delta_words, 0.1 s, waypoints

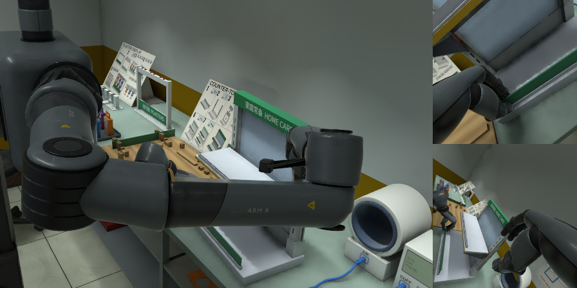R 168 354 701, 3 87 50, 5 -50 87, 50, tips 17 13 124, 27 80 125, 6 80 125, -16 80 121. L -38 707 1108, 12 99 1, -87 11 -47, 3, tips 16 -37 123, 24 -57 125, 6 -57 125, -13 -53 121. Base. Camera 764, 2 41 91, 100 -5 0

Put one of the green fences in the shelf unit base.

R away 1 open 1t500500500i500500500m500500500r500501500 L right 0 open 13t500507500i501495500m500495500r499490500
